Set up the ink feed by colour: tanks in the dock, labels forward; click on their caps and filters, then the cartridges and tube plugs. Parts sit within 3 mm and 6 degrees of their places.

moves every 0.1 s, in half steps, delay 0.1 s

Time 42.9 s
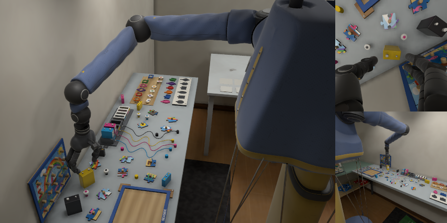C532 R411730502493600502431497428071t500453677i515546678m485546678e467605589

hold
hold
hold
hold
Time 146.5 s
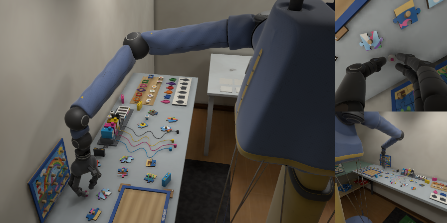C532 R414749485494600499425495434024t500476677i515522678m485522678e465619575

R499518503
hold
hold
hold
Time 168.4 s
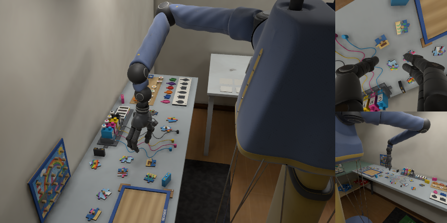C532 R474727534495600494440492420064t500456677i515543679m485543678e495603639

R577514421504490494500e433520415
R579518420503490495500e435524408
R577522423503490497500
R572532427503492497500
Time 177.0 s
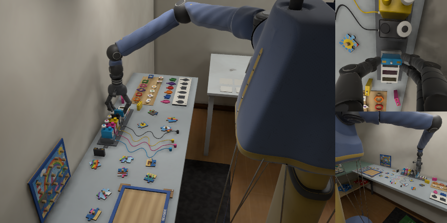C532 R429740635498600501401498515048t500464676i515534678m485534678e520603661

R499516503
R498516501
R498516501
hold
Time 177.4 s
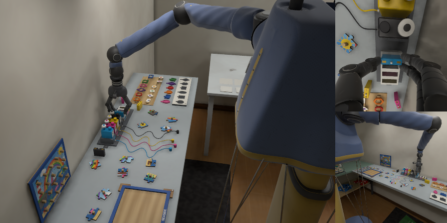C532 R429742635498600501401498515048t500464676i515534678m485534678e520605661

R499510503
hold
hold
R498516501t500522494i500483496m500484497
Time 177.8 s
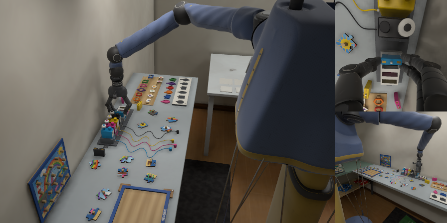C532 R429742636498600501401498515048t500464676i515534678m485534678e520605661

R499526503t500527491i500479494m500480495
R501538502t500528490i500478494
R503544503
R505548503t500527491m500479494
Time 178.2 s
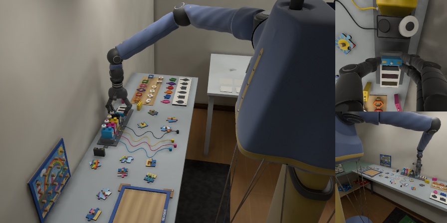C532 R429746636498600501401498515046t500465676i515534678m485534678e519607660

R507546502
R507546502
R505544503
R503534501499498496500
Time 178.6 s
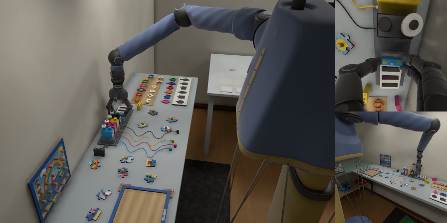C532 R429747636497600501401497515046t500466675i515534677m485534677e519608660

R501522502e503494501
R498512501e501490502
R496504499e501490502
R496502499e503492503
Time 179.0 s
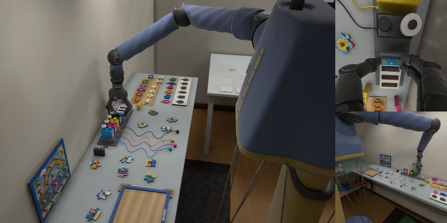C532 R429746636499600500401499515046t500465675i515533677m485534677e519607660

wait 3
Rt500514497i500489498m500489498
Rt500499500i500499500m500499500
Rt500499500i500501500m500501500
Rt500498500i500503500m500503500
Rt500497500i500504500m500504500
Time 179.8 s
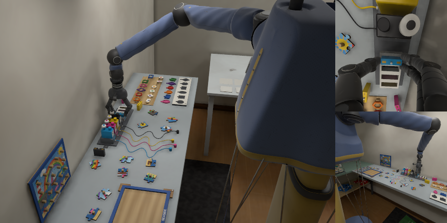C532 R429746636499600500401499515050t500462676i515535678m485535678e519606660

R498506501t500494500i500508500m500507500
Rt500493500i500507500m500507500
Rt500496500m500505500
R499504503t500499501
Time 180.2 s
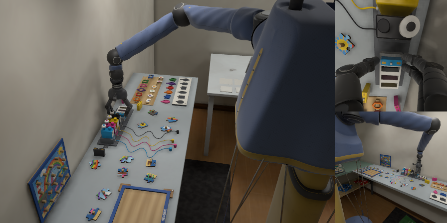C532 R429746635499600500401499514063t500456676i515542678m485542678e519607660

hold
R499494503
R499480503
R498452501
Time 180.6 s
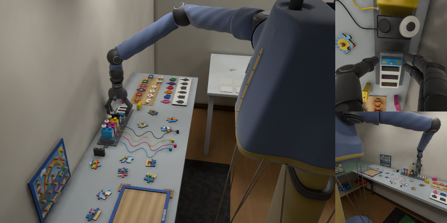C532 R429744635499600500401499514065t500456677i515543678m485543678e519605661

R499422496e521450518
R499404484500500500500e521444518
R500404464501500502500e518444515
R502428438
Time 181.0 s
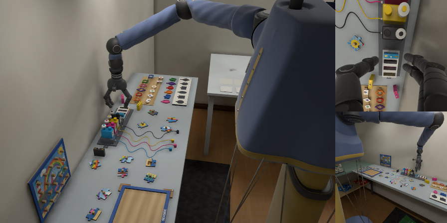C532 R429727633497600500401497514065t500456677i515543678m485543678e522598663

R502462413498500501500
R502494394498500501500
R498508389501500502500e464502474
R493512386501500502500e456502469
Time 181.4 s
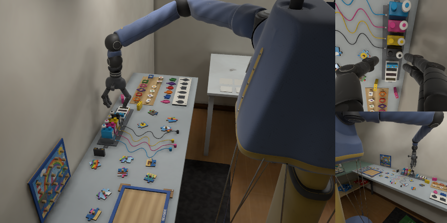C532 R430720610495600501401495514065t500456677i515543678m485543678e518595661

R489514387499500503500e452508464
R485516389499500503500e448510459
R478508391
R475514390499500503500
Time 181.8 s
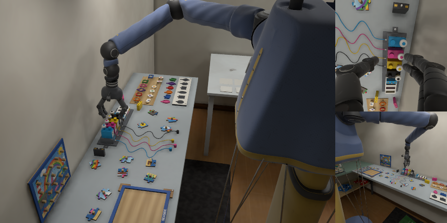C532 R427721589494600501401494515065t500456677i515543678m485543678e510596655

R470514392e437514439
R464516394499500503500e435508433
R457522398499500504500e435516427
R460540412e442526429
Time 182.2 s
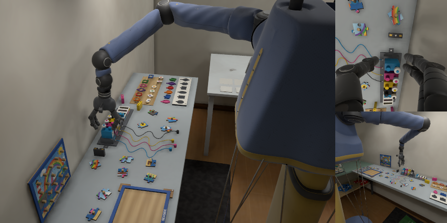C532 R420724564492600501401492515065t500456677i515543678m485543678e493600638

R467568433e456540439
R478576461499500503500e473544457
R490564484e488534477
R497540499
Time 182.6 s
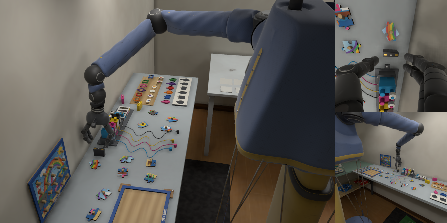C532 R415737553491600501402491515065t500456677i515543678m485543678e487608628

hold
R499506503
hold
hold
R499514503
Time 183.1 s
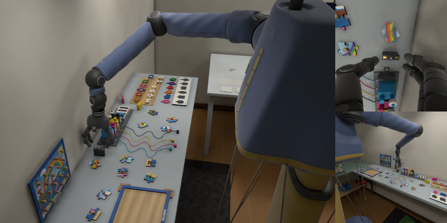C532 R415739553490600501402490515065t500456677i515543678m485543678e487610628

R499524503
R499534503
R499536503
R499534503
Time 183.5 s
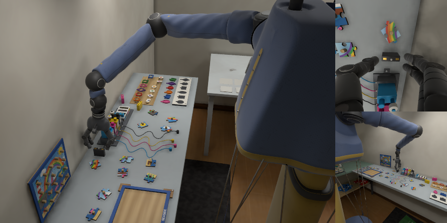C532 R415744553490600501402490515065t500456677i515543678m485543678e487613627

R499524503
hold
R499506503
hold
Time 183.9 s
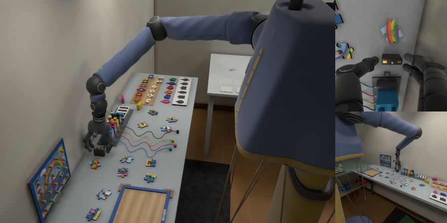C532 R415747553490600501402490515065t500456677i515543678m485543678e487615626

hold
Rt500504500i500496500m500496501
Rt500505500i500495500
Rt500505500i500495500m500495500
Rt500505500i500495500m500495500
Rt500505500i500495500m500495500
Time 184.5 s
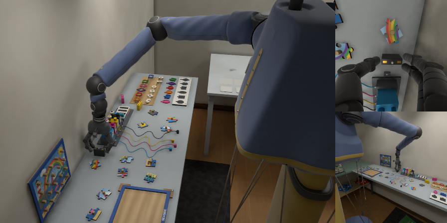C532 R415748553490600501402490515057t500460677i515539678m485540678e487615626

Rt500506500i500495500m500495500
Rt500502500i500499500m500499500
Rt500508498i500495499m500495499
Rt500514496i500490498m500490498
Rt500519494i500486496m500486496
R498502501
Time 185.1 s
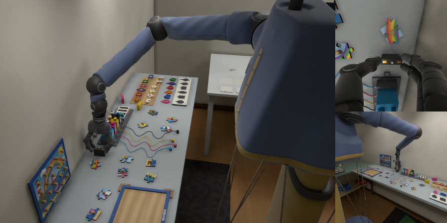C532 R415748553490600501402490515050t500464677i515536678m485536678e487615626

R498490501t500518495i500485497m500485497
R499472503e497474503
R498442507e499456511
R499416515e505446520
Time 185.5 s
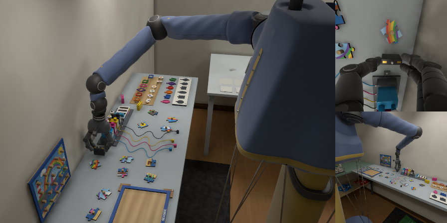C532 R415743553490600501402490515048t500465676i515535678m485536678e487611628

R503402528e512438530
R507404546e522438539
R509416571e537440553
R512434591e548450560
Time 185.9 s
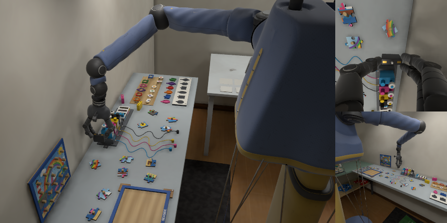C532 R416725559490599501402490515048t500465676i515535678m485536678e491601634

R515460607e555468562
R515482613e559478560
R518498616e560484558
R518502616e564488557
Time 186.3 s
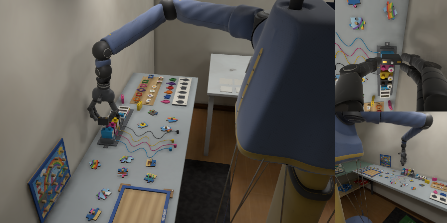C532 R419715579490599501402490515048t500465676i515535678m485536678e502594648

R517502619e565490554
R517504619e563490548
R519506618e560492545
R518506616e558490541
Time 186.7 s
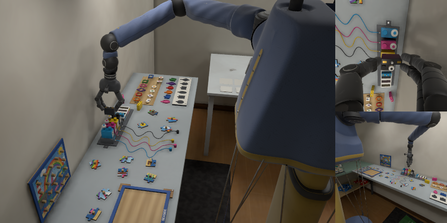C532 R424714607490599500402490515048t500465676i515535678m485536678e519592662

R518516616e557498538
R516516615
R518544608
R515566594
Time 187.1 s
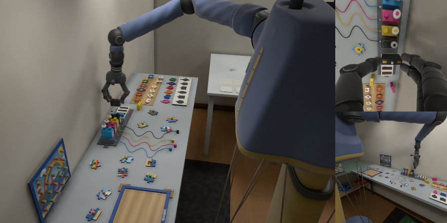C532 R428717631490599500402490515048t500465676i515535678m485536678e530594668

R509580569e518524509
R507588544
R501572523
R501548508
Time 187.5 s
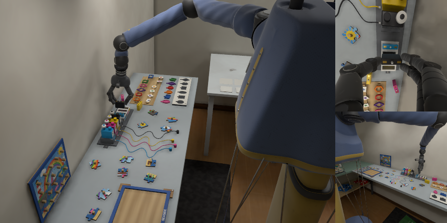C532 R430731643490600500402490515048t500465676i515535678m485536678e531599669

R499524503
hold
hold
hold
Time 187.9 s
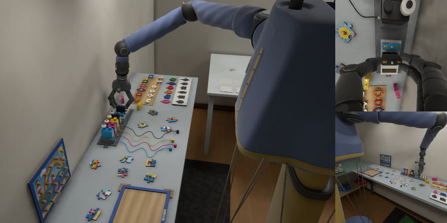C532 R431737644490599501402490515048t500465676i515535678m485536678e531602668

hold
R497508499503500501500
R497512499503498503500
R497516499
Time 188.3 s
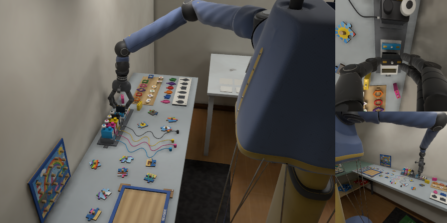C532 R431738644489599502402489514048t500465676i515535678m485536678e531602668

R498516501
R499516503
R499516503
R499516503
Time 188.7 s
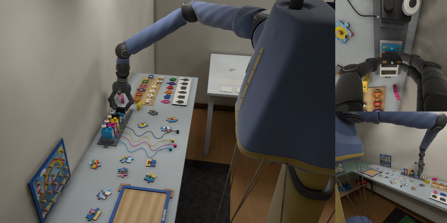C532 R431740644488599502402488514048t500465676i515535678m485536678e530604668

R498516501
R499516503
R499514503
hold
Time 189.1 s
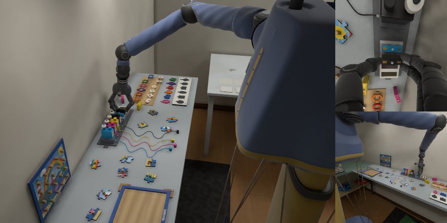C532 R431742644488599502402488514048t500465676i515535678m485536678e530605667

hold
R497516503
R497526503t500525492i500480494m500480494
R501538502t500527491i500479494m500478494e495506497
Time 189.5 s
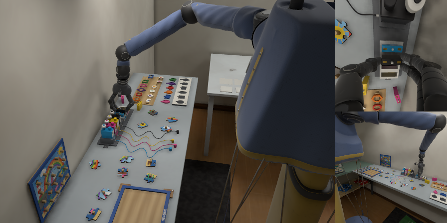C532 R431744644488599502402488514047t500465676i515535678m485535678e529606667

R503544503
R506548504t500528490
R506554504
R505544503
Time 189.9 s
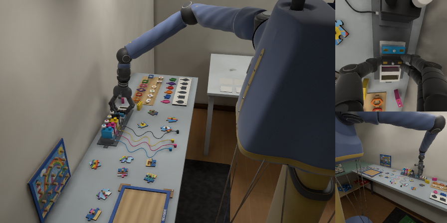C532 R431746644488599502402487514046t500467675i515535677m485536677e529607667

R505542503
R501532502
R499520503
R496510501
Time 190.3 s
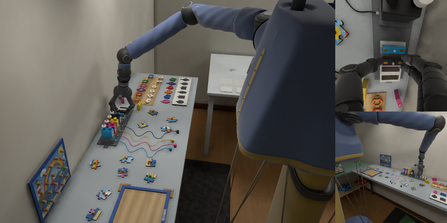C532 R431746644488599502402487514046t500468674i515535677m485537677e529607667

R494502500
R494502500
R496502499
hold
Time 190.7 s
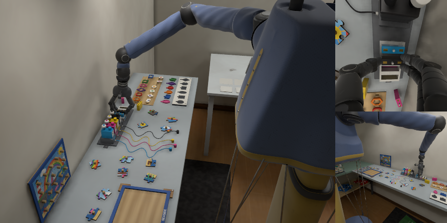C532 R431746644489599502402489514046t500466675i515534677m485536677e529607667

hold
R499504503500500500500
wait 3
Rt500516496i500488498m500487498
Rt500503500i500498500m500498500
Rt500499500i500501500m500501500
Rt500498500i500502500m500502500
Rt500497500i500503500m500503500
Rt500494500i500507500m500506500
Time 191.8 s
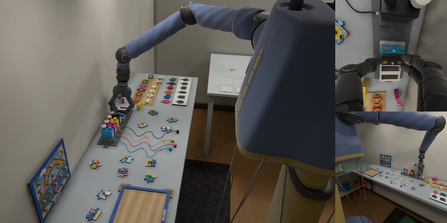C532 R431746644489599502402489514051t500464676i515536678m485539678e529606667

R499504503t500492500i500508500m500506500
Rt500494501i500507500m500504500
Ri500503500m500501500
Ri500501500m500499500
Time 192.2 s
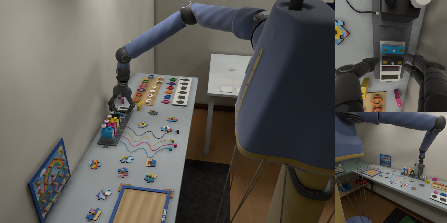C532 R431746644489599502402488514066t500456676i515544678m485544678e529606667

R498498501i500499500
R496482501
R499466511500492500500
R508460537501474497500
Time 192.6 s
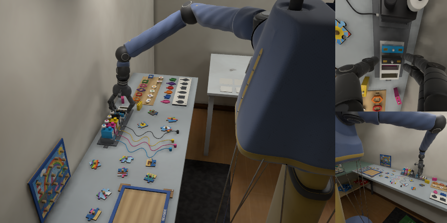C532 R431742644488599502401488512065t500456677i515543678m485543678e530604668

R517466557503458495500
R522478564504444494500e525464517
R517488562505436496500e522464514
R512494559508434497500
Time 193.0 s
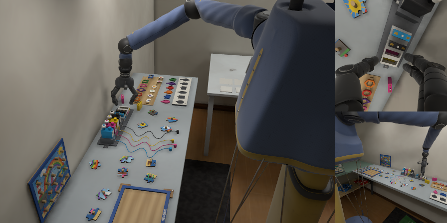C532 R435735656490599501404491474065t500456677i515543678m485543678e535598671

R509496558508434497500
R502496556508434497500
R498496556508434499500
R493498553508434499500e505476503
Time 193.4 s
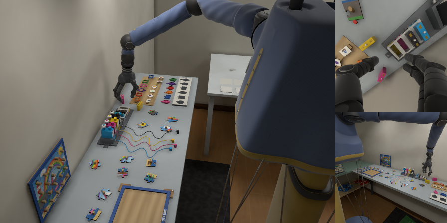C532 R436734668490599502427494432065t500456677i515543678m485543678e537594672

R489496554507434502500e504474505
R482496553507432502500
R481496557508434504500
R477500556506434504500e508504506
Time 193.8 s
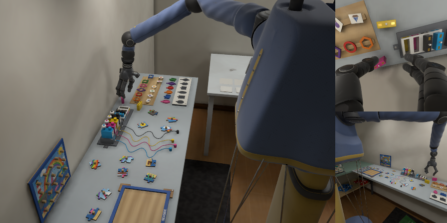C532 R433732679487599501468497405065t500456677i515543678m485543678e535591671

R476506559506434504500e506514504
R474520560506434504500e497524499
R478532552504444505500
R484540535503466503500
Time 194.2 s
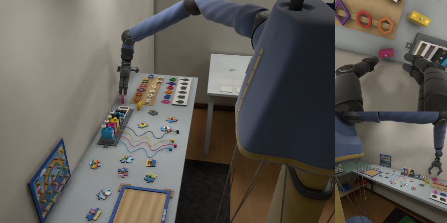C532 R429735690484599498513500401065t500456677i515543678m485543678e533596670

R491536516501486504500
R497524505501496502500
hold
hold
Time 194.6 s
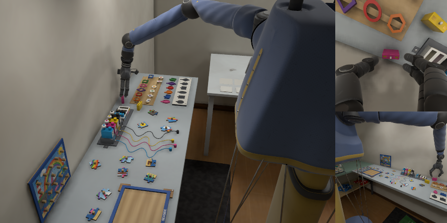C532 R428739692483598497520501402065t500456677i515543678m485543678e532599669

hold
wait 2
R497506505
hold
hold
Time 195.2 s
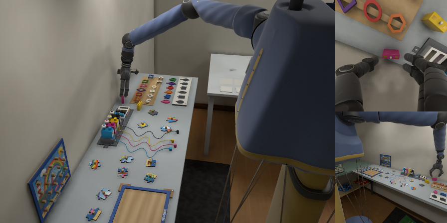C532 R427739692482598497520501402065t500456677i515543678m485543678e531599669

hold
R493514504
R489526506
R491536503
R494540502
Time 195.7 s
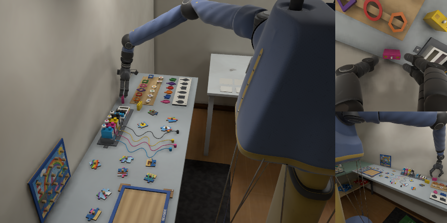C532 R426742693483598497520501402065t500456677i515543678m485543678e529602667

R499534503
R499526503
R499516503
hold
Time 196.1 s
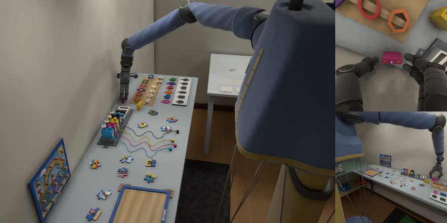C532 R426747693483598497520501402065t500456677i515543678m485543678e528605666

hold
Rt500504500i500496500m500496500
Rt500505500i500495500m500495500
Rt500505500i500495500m500495500
Rt500505500i500495500m500495500
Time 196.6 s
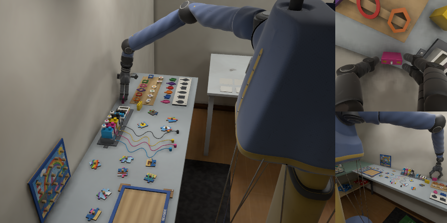C532 R426747693482598497520501402060t500458677i515541678m485541678e528605666

Rt500505500i500495500m500495500
Rt500505500i500495500m500495500
Rt500501500i500499500m500499500
Rt500507498i500495499m500495499
Rt500514496i500490498m500490498
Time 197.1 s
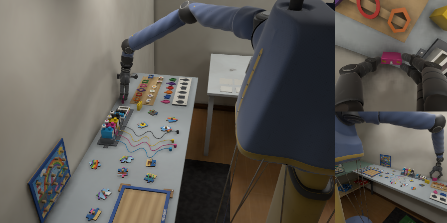C532 R426747693482598497520501402051t500462677i515536678m485536678e528605666

Rt500519495i500486497m500486497
R499504503
R499494503t500518495i500485496m500485496
R501482497500498500500
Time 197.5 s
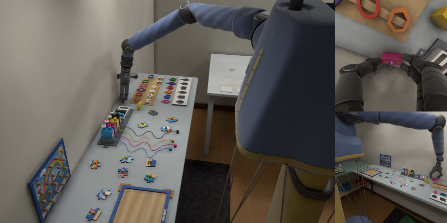C532 R426747693482598497520501402048t500465676i515536678m485535678e528604667

R512470479500486500500
R526466457500470500500i500486497m500486497e549466532
R529470444500454500500e552466529
R533478440499442498500
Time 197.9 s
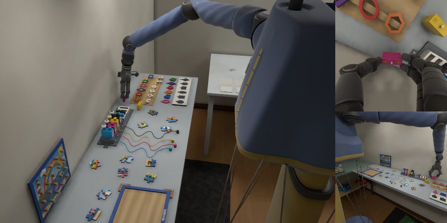C532 R430740686482598496534502406048t500465676i515535678m485535678e536598671

R526484440499438498500e527476516
R518484441497438499500e523488513
R509484440497438499500e508482506
R500484439499438498500
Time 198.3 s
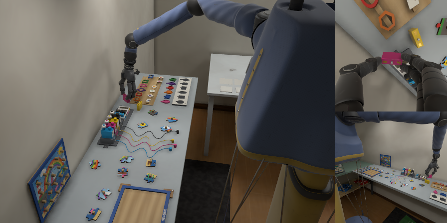C532 R435735673486598489571502430048t500465676i515535678m485535678e539595673

R489484436499438498500e480482490
R478486436499438498500e470496487
R478506440497444499500e462498481
R476524447497452499500e456500475
